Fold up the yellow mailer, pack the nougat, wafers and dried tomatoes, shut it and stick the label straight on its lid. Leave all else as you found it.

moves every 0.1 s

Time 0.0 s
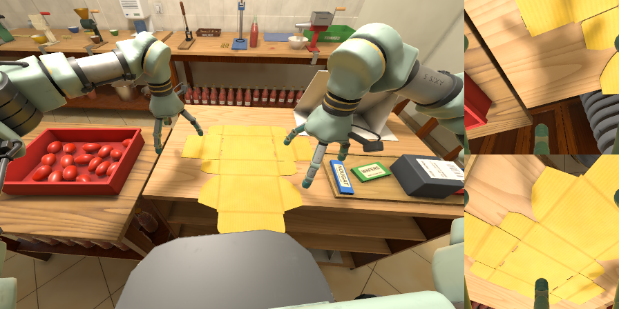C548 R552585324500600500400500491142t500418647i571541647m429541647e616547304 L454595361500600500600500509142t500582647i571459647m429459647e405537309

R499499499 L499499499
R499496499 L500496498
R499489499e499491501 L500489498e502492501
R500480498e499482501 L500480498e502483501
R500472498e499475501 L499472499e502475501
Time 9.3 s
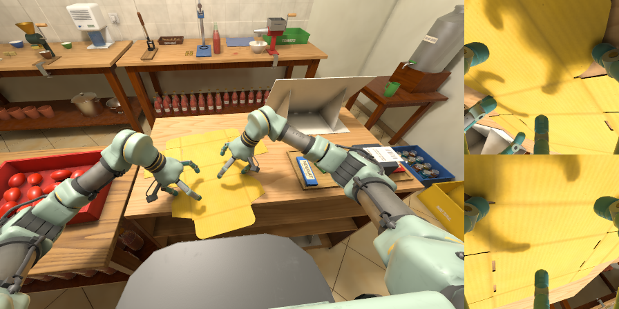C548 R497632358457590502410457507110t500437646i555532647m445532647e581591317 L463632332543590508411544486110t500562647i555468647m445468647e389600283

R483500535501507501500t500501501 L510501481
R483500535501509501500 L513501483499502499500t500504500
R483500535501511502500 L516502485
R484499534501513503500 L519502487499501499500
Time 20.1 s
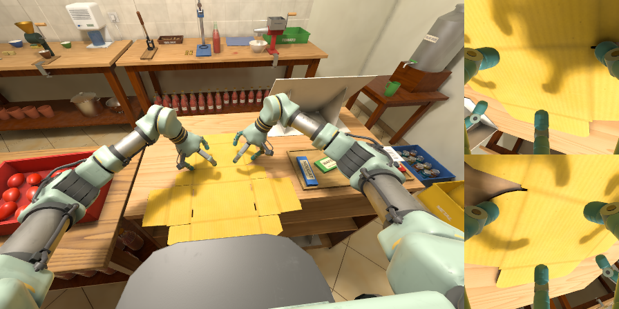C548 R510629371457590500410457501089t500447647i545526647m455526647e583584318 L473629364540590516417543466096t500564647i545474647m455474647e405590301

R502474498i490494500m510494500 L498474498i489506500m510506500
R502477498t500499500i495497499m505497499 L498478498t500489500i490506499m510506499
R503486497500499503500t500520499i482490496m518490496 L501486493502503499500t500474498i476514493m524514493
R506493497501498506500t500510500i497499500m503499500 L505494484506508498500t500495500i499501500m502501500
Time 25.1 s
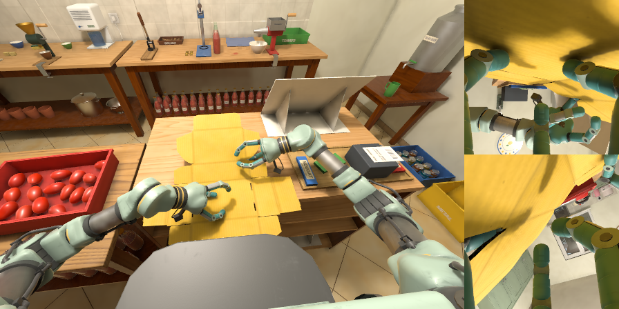C548 R508623358409542499466425444035t500462647i516510647m483510647e597607297 L490634323567566535430540559062t500532644i539480647m464479646e390611272

R504488484522490503500t500502499i495497500m505497500 Lt500524504i497501500
R504490483522490503500i495497500m505497500 Lt500525504i497500500
R504491483522490503500i495497500m505497500 Lt500526503
R504492483522490502500t500502499i495497499m505497499 Lt500526502
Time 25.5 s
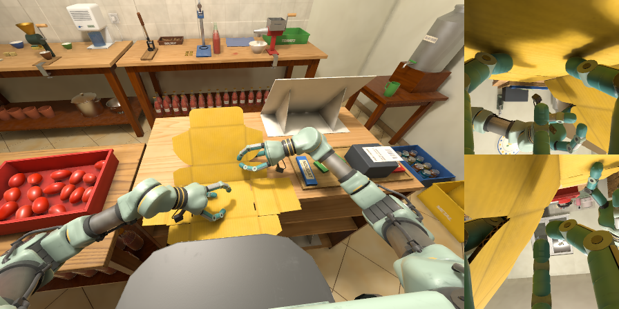C548 R510619352408538499477443421027t500460647i511506647m489506647e601608294 L490634323567566535430540559062t500535646i535480647m464479646e389611272

R504494482522490502500t500502499i495497499m506497499 Lt500527501
R503496482521491502500t500501500i495497500m505497500e507506488 Lt500527501i501499500
R504497482522491503500t500501499m504498500 Lt500527501
R503498482522491503500t500505499i496498497m504498497 Lt500527501
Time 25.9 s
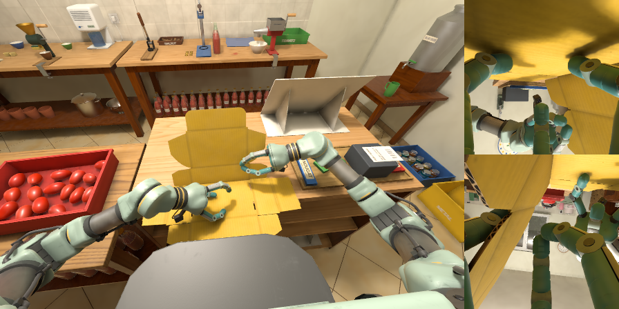C548 R512618346407536498489467406023t500457647i507504648m493503648e604610289 L491634323567566535430540559064t500538646i535480647m464479646e389611272

R503499482522491503500t500517496i484491488m516491488 Lt500527501
R503501482522491502500t500530491i472485475m528485475
R503502482521492502500t500534486i466483466m534483466
R503502483520493503500i468487469m532488469
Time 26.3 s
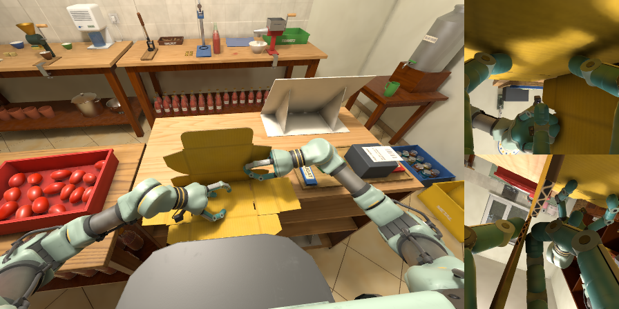C548 R513618340406533498501495400010t500477642i505493642m495493642e607611284 L491634323567566535430540559064t500538646i536480647m464479646e390611273

R503502486516494502500t500520490i465489469m535489469 Lt500527501
R502500490512495501500
R502499493507497501500i464490469m535489469
Rt500520490i463490468m536489468 Lt500528500
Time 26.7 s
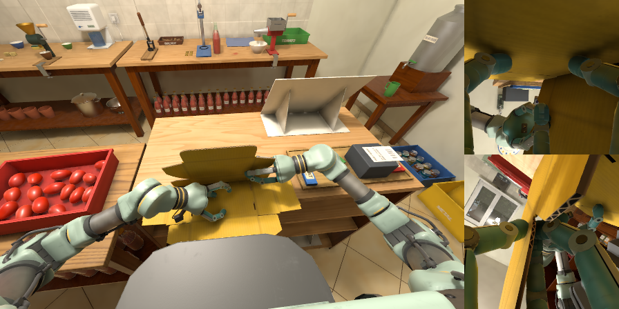C548 R514619336405531497507512401011t500478642i505491643m496493643e609612280 L491634323567566535430540559064t500538646i536480647m464479646e390611272

R500497498i462490467m536488467
Rt500521489m537488466
Ri461489465m538488465 L496509500
Lt500526501
R499498499t500522488
R499500500i460489464m538488464 Lt500526502
Ri460489463 L496507500497499500500
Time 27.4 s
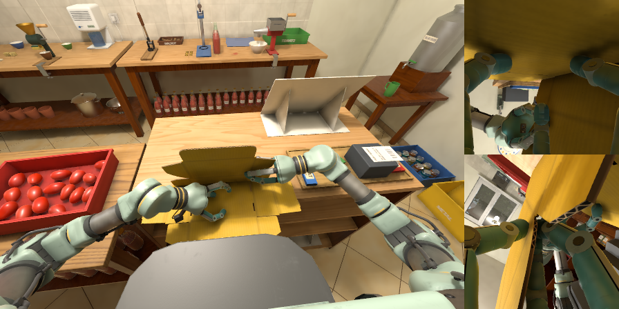C548 R514619335405531497507513401011t500478643i505491644m496492644e609612280 L491634323567566535430540559065t500539645i536479647m464479646e390611273

Rm539487463 L497503500498500501500
R499500500 L498497500499502501500t500525502
L499489501501504502500t500523501
Rt500523488 L487487498501504501500t500517500e487484502
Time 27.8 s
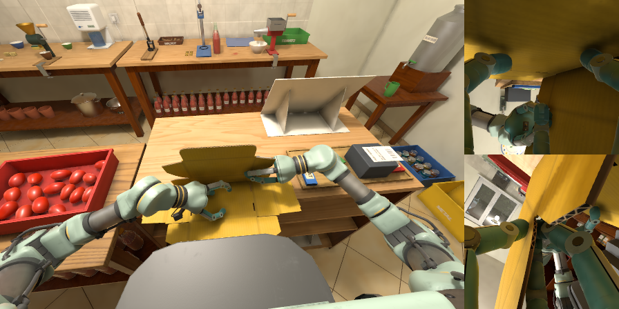C548 R514619336405531497507513401011t500478643i505491645m496492645e609612280 L491632323566567534431538561076t500555648i536479647m464479646e390609274

L465489493t500506500e468477484
L443492489500501500500t500485500
Rt500523487 L433495486500501501500t500480500
L431496485501505504500t500483499
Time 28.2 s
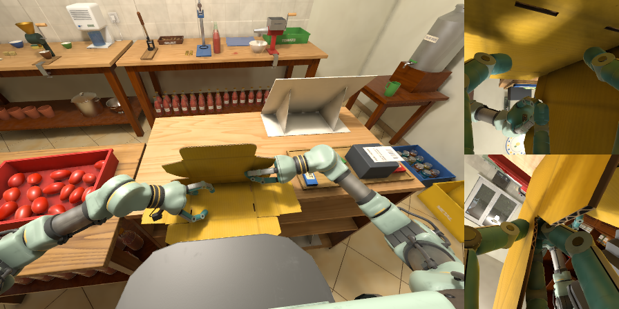C548 R514619335405531497507513401011t500479643i505491645m496492645e609612279 L474629319566567533432537563072t500550648i536479647m464479646e375599264

L432497486502510508500
R500502497502500500500 L433498487502517512500
R501504494507500500500 L433498487502523516500
R501507488514500501500 L441498487502524516500
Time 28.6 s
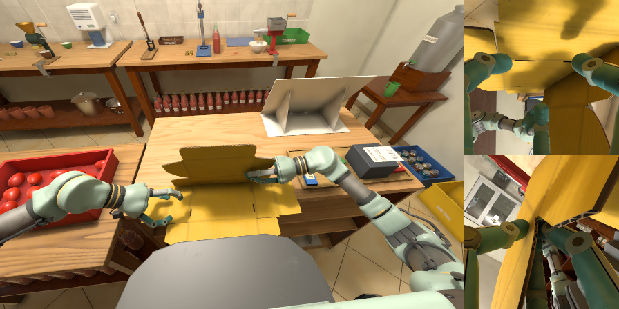C548 R515619335405531498507516402010t500479643i505491645m496492645e610613278 L448629315562575522441526576067t500542647i536479647m464479646e362582252

R501511483522500502500 L453498489502521513500
R502515479527500502500 L471499492501515509500
R502518479530501502500 L486499496
R502517482527501502500
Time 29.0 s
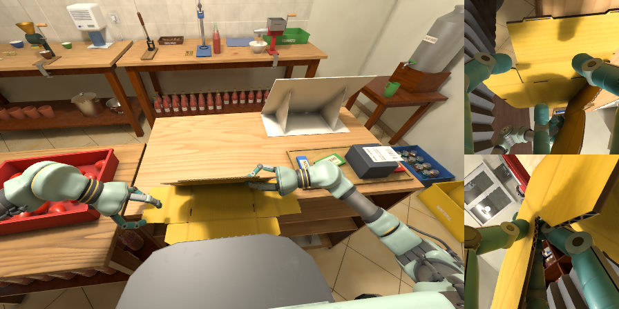C548 R515623329404528507507546412010t500479643i505491645m496492645e613616268 L435629312555583512455518587067t500542647i536479647m464479646e359575249

R502515487521501501500 L500499499
R501510492514500501500
hold
hold
